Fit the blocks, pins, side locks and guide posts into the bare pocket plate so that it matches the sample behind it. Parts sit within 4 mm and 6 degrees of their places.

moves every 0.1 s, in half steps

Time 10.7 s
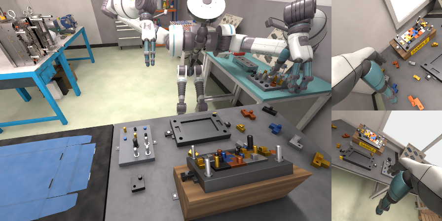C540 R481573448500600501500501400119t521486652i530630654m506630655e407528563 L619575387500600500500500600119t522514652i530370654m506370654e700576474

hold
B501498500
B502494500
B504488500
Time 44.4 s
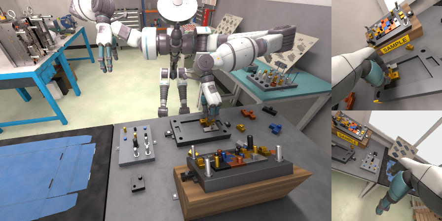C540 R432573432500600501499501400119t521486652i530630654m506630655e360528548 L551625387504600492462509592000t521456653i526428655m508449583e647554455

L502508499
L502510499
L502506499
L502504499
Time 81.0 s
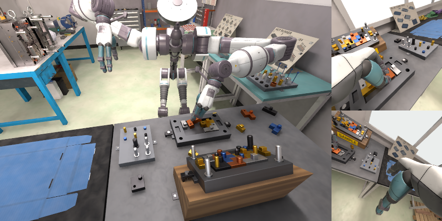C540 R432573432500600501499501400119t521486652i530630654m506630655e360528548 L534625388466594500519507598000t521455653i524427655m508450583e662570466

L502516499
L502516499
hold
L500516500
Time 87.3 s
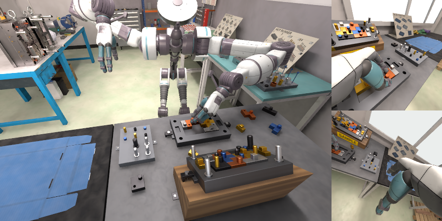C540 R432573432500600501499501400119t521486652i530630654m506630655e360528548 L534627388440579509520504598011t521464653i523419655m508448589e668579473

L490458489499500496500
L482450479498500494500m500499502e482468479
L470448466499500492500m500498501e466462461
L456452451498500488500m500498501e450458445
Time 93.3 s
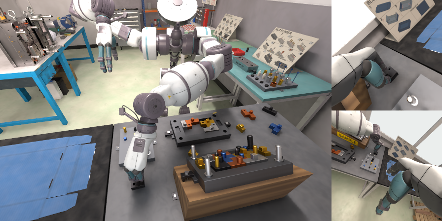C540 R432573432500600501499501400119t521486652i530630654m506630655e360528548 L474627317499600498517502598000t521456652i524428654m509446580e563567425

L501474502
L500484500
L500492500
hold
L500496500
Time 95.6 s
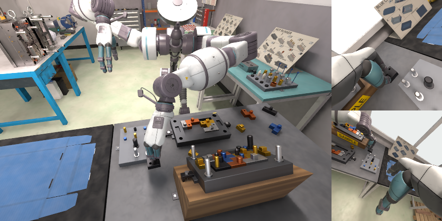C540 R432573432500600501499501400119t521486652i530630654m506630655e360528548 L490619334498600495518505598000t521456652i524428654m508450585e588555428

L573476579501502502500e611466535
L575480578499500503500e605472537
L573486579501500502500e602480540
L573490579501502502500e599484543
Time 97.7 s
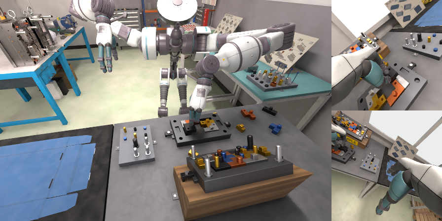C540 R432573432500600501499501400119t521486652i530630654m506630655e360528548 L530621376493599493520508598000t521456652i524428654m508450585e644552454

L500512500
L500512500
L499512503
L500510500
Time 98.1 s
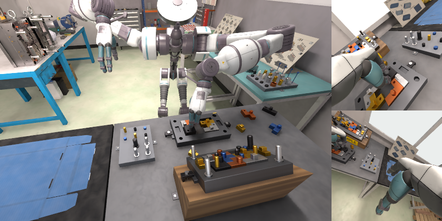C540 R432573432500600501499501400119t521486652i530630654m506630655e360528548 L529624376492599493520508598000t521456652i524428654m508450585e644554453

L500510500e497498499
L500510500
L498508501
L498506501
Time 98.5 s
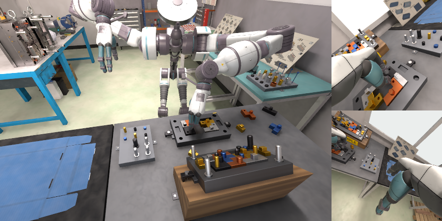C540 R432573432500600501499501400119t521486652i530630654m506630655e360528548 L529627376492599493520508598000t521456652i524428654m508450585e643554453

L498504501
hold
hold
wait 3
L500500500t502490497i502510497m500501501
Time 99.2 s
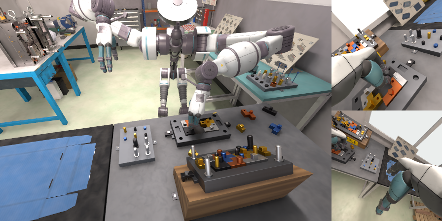C540 R432573432500600501499501400119t521486652i530630654m506630655e360528548 L529627376492599493520508598000t521456652i524428654m508450585e643554452

Lt499500500i500501500m500501500
L500498500t500501500i500499500m500500499
Lm500499499
Lt500501500i500500499
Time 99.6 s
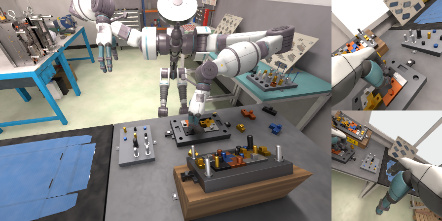C540 R432573432500600501499501400119t521486652i530630654m506630655e360528548 L529627375492599493520508598000t521458653i524426655m508451584e643554452

Li500499500
Lt500504500i499496500
Li499495500
Li499497500m500499502
Lt501502500i500498500m500498505
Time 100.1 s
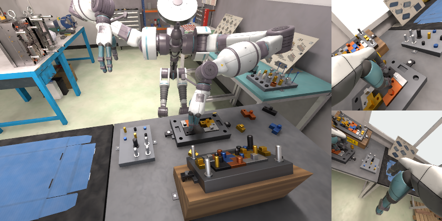C540 R432573432500600501499501400119t521486652i530630654m506630655e360528548 L529627376492599493520508598006t520462653i523421654m508450585e643554452

L500498500i500499500m501499504
L500494500t501502500i500499500m501497506
L504488501
L509480501500502500500m500497503
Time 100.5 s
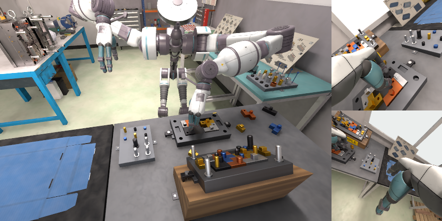C540 R432573432500600501499501400119t521486652i530630654m506630655e360528548 L529626376492599493520508598010t521464653i523420655m509447591e644554453

L522476501500506500500
L536474501500510500500m500499501
L558478502499516498500e546496544
L577486502501522497500e558504554
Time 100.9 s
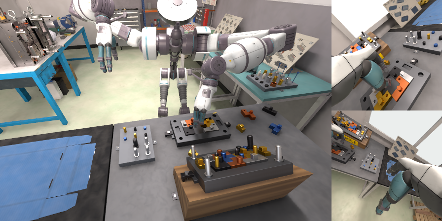C540 R432573432500600501499501400119t521486652i530630654m506630655e360528548 L537621376493600493527508596011t522464653i523420655m509446593e650553459

L592492503502526499500e568518564
L600496502502530499500e569526568
L606500502501532497500e565530569
L608500502501532497500e558532565
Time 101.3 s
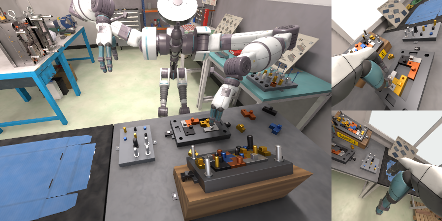C540 R432573432500600501499501400119t521486652i530630654m506630655e360528548 L557620376493600495547507588011t522464653i523420655m509446593e664558473

L609500504501532497500e553532564
L607498504500532500500e544536557
L609502504501532497500e539534552
L608502502501532497500e532534544
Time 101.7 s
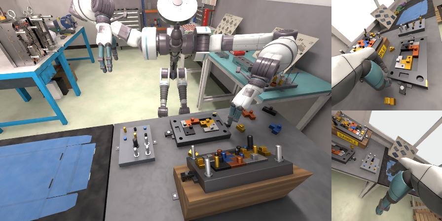C540 R432573432500600501499501400119t521486652i530630654m506630655e360528548 L580620377494600497565507575011t522464653i523420655m509446593e674565485

L606500502501532497500e525530538
L608500502501532497500e518524528
L609502504501532496500e515520525
L608500502499532496500e510514516
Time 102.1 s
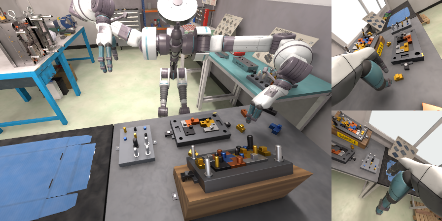C540 R432573432500600501499501400119t521486652i530630654m506630655e360528548 L603620378495600498581506558011t522464653i523420655m509446593e679571492

L606502502501532497500
L606500502501532497500
L602504502501530496500
L596508502501528496500e496504493
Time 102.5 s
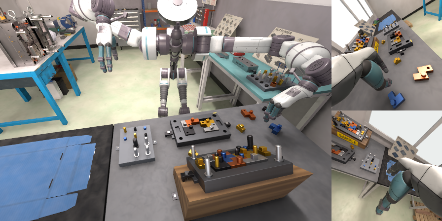C540 R432573432500600501499501400119t521486652i530630654m506630655e360528548 L625620379495600498592505539011t522464653i523420655m509446593e680574494

L579516503501524496500e496502489
L562522502501520496500e496502489
L542526501501514497500e496502487
L525522498501508497500e495504491
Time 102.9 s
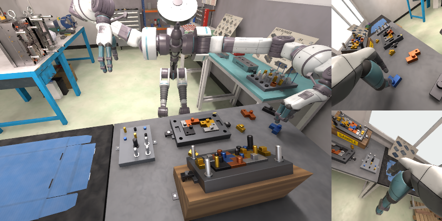C540 R432573432500600501499501400119t521486652i530630654m506630655e360528548 L639624379496600499597504525011t522464653i523420655m509446593e679575492

L513518500
L504514501
hold
hold
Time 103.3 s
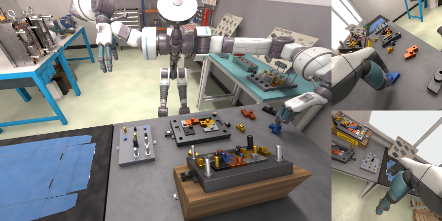C540 R432573432500600501499501400119t521486652i530630654m506630655e360528548 L641627379497600499597503523011t522464653i523420655m509446593e679576492

hold
hold
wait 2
L500512500
L500522500
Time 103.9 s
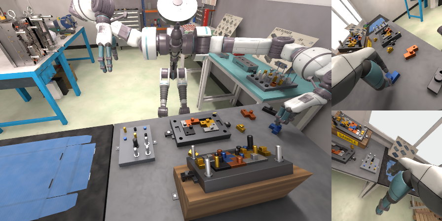C540 R432573432500600501499501400119t521486652i530630654m506630655e360528548 L641629379497600499597503524011t522464653i523420655m509446593e679576492

L502526499
L502522499500502500500
L500516500
L500510500
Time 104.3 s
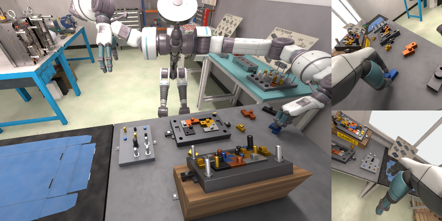C540 R432573432500600501499501400119t521486652i530630654m506630655e360528548 L641633379497600499597503523011t522464653i523420655m509446593e679578492

L500504500
L500502500
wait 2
L500500500
L500498500t500497500i500504500
hold
Li500504500
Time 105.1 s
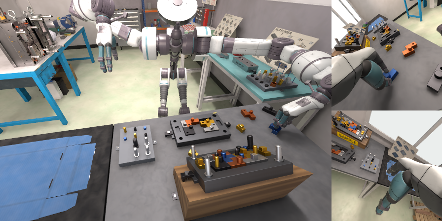C540 R432573432500600501499501400119t521486652i530630654m506630655e360528548 L641633379497600499597503523008t522462653i523423655m509446593e679578492

Lt500497500i501504500
Li501504500
Li500502500
Lt500497501i500499500
Lt500495499i501507498m500500499
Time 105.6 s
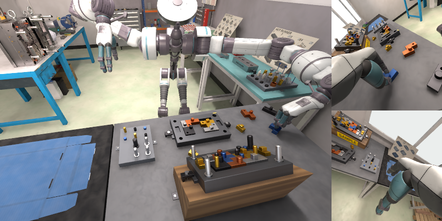C540 R432573432500600501499501400119t521486652i530630654m506630655e360528548 L641633379497600499597503523004t522459653i524425655m509446593e679578492

Lt501487496i503516495m500501496
Lt502480493i504523492
Li503521492m500500496
L500496500t502479493i503521492m500500496
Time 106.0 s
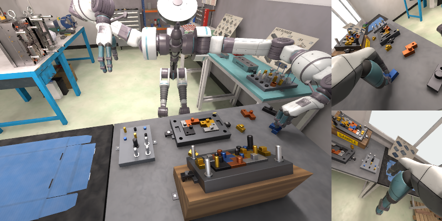C540 R432573432500600501499501400119t521486652i530630654m506630655e360528548 L641633379497600499597503523001t521459653i524428654m509446588e679578492

L500492500m500500496
L500482500m500500496
L500474500m500500496
L500470500
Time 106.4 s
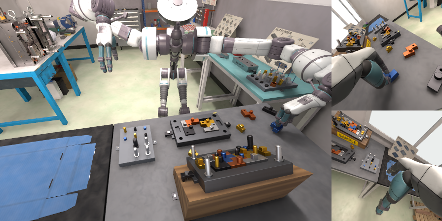C540 R432573432500600501499501400119t521486652i530630654m506630655e360528548 L641630379497600499597503523001t521458653i525428655m509446583e679577492

L498468501t504479493m500500496e499484498
L498476501
L500484500
L500494500m500498498
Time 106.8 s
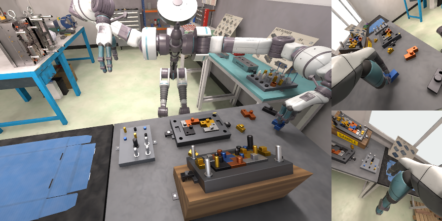C540 R432573432500600501499501400119t521486652i530630654m506630655e360528548 L641625379497600499597503523001t521458653i525428655m509446580e679575492

hold
hold
Lm499502502
hold
Lm499502502
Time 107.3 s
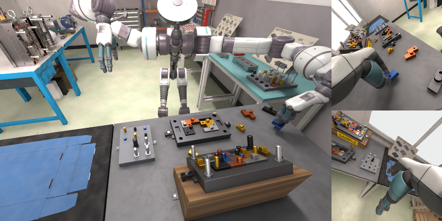C540 R432573432500600501499501400119t521486652i530630654m506630655e360528548 L641626379497600499597503523001t521458653i525428655m508446580e679575492

Lm500502502
Lm500502502
Lm500502502
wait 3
L492480501500492500500
L481462500500486500500
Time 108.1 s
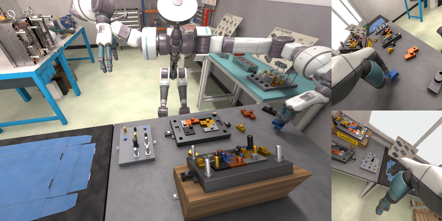C540 R432573432500600501499501400119t521486652i530630654m506630655e360528548 L640625379497600499597503525000t521458653i525428655m508449583e679575492

L469450502500478500500
L463450504500474500500
L457454504500468500500
L452462501501464502500e509486527
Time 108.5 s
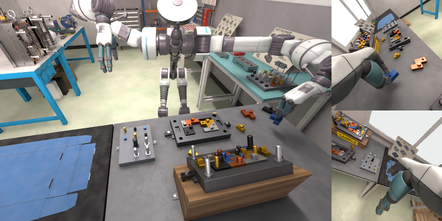C540 R432573432500600501499501400119t521486652i530630654m506630655e360528548 L634616379498600499592502539000t521458653i525428655m508449583e681573496

L448476503499462503500e510486528
L446486503499462503500
L447494505498462501500
L446496503498460501500
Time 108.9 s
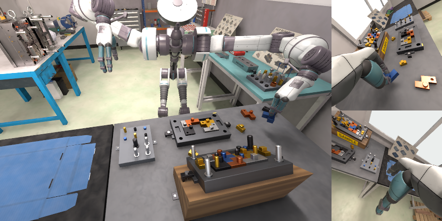C540 R432573432500600501499501400119t521486652i530630654m506630655e360529548 L622612380497600498575503566000t521458653i525428655m508449583e682571501

L448500503499460503500
L448498503499462503500
L446498503500462500500
L446498503500460500500
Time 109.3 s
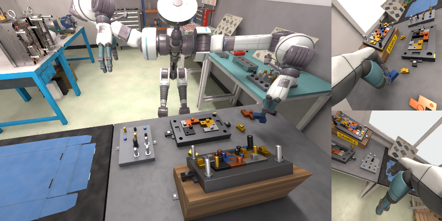C540 R432573432500600501499501400119t521486652i530630654m506630655e360528548 L611612380498600497554504584000t521458653i525428655m508449583e682570501

L446498503498460501500e496498487
L446498503498460501500e490496478
L446498503498460501500e487486473
L448498503498460501500e483482468
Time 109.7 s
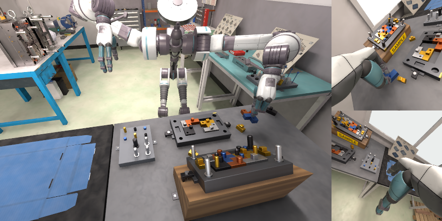C540 R432573432500600501499501400119t521486652i530630654m506630655e360528548 L600612381498600496527504596000t521458653i525428655m508449583e681568497

L446494501498462501500e478478461
L446500503501462502500e475476456
L446500503500460500500
L446498503500460500500
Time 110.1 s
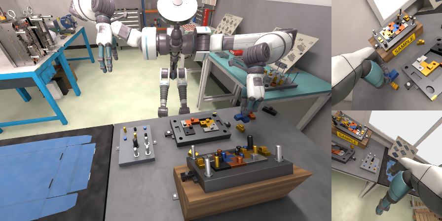C540 R432573432500600501499501400119t521486652i530630654m506630655e360528548 L589612381499600495499505600000t521458653i525428655m508449583e675563488

L446496501500460500500
L446496501500462500500
L446498501499462498500e449466437
L446498503499460498500e442462435
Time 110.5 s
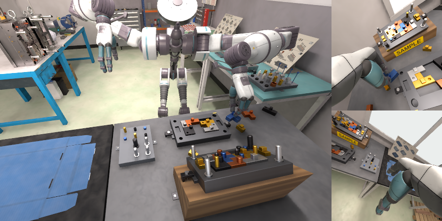C540 R432573432500600501499501400119t521486652i530630654m506630655e360528548 L577612381500600494471505596000t521458653i525428655m508449583e666558476

L446498503500460500500e435466433
L446496501500460500500e436472435
L446498501499462498500e430472435
L446498501499462498500
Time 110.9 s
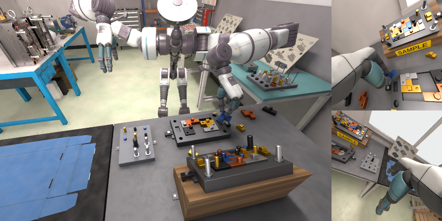C540 R432573432500600501499501400119t521486652i530630654m506630655e360528548 L566612382501600494445506583000t521458653i525428655m508449583e653552462

L446498501500462500500e422468442
L446498503500460500500e416466446
L446496501499460498500e417472448
L446498503499460498500e418484449
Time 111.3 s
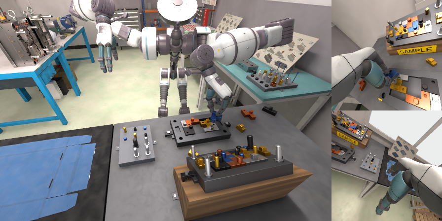C540 R432573432500600501499501400119t521486652i530630654m506630655e360528548 L555612382503600494424506564000t521458653i525428655m508449583e637546451

L446498501500462500500e421492453
L446500501502462499500e415476461
L448502501502462499500e410462469
L448504503499462498500e410460475
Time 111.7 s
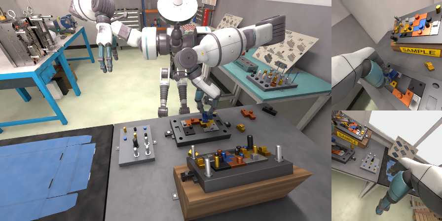C540 R433573432500600501499501400119t521486652i530630654m506630655e360528548 L545612382504600495410506543000t521458653i525428655m508449583e619541442

L453510503499466498500e415466480
L461516503500472500500e425470485
L471520501500478500500e445486487
L479518501500484500500e464504487
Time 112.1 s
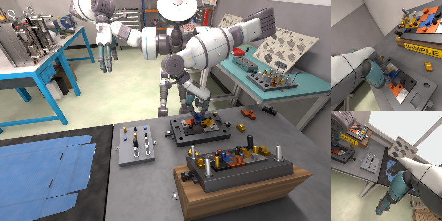C540 R432573432500600501499501400119t521486652i530630654m506630655e360528548 L535615383506600495402507519000t521458653i525428655m508449583e604536439

L487514500500490500500e480506492
L496506499e492504496
hold
L501498502
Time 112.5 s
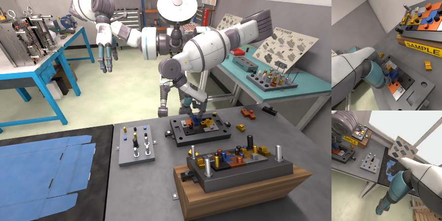C540 R432573432500600501499501400119t521486652i530630654m506630655e360528548 L534618383506600496401507515000t521458653i525428655m508449583e601537438

hold
hold
hold
L500504500498500501500
L502510499
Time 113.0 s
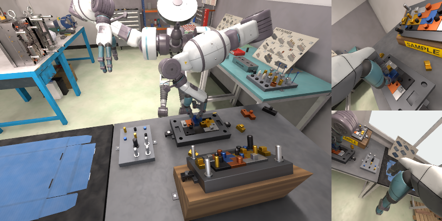C540 R432573432500600501499501400119t521486652i530630654m506630655e360528548 L534618383506600495401506515000t521458653i525428655m508449583e601537438

L502514499498498501500
L502516499
L500516500
L500514500
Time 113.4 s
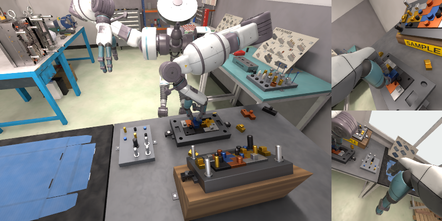C540 R432573432500600501499501400119t521486652i530630654m506630655e360528548 L534622383506600495401506514000t521458653i525428655m508449583e602539437

L500510500
L501512502
L499512503
L498512501
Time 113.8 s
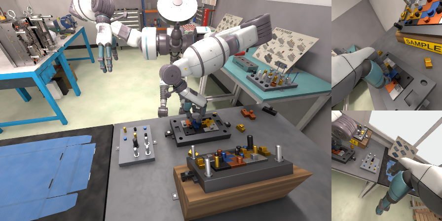C540 R432573432500600501499501400119t521486652i530630654m506630655e360528548 L534625383506600495401506514000t521458653i525428655m508449583e602541436

L498510501
L499508503
L499506503
L501506502
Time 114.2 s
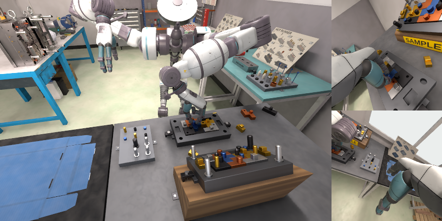C540 R432573432500600501499501400119t521486652i530630654m506630655e360528548 L534627383506600494401506514000t521458653i525428655m508449583e601542435

hold
hold
hold
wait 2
L500500500t502489497i502511497m500501501
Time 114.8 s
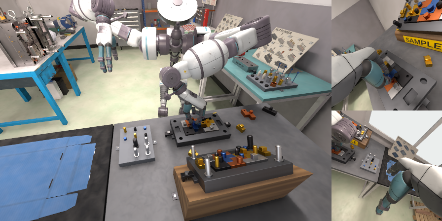C540 R432573432500600501499501400119t521486652i530630654m506630655e360528548 L534628383505600494401506514000t521458653i525428655m508449583e602543435

Lt499500500i500501500m500500499
Lt500501500i500499500m500499500
Lt500501500m500499500
Lt500501500i500500499
Lt500501500i499500500
